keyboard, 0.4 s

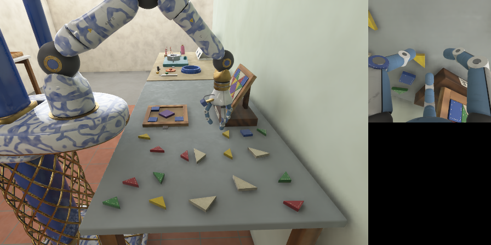R 140 409 731, 1 100 0, -11 0 99, 55, tips 0 -36 146, 31 18 147, -31 17 147. Base. Camera 470, -1 49 87, 100 1 0

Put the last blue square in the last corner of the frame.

> d67 r1 s13
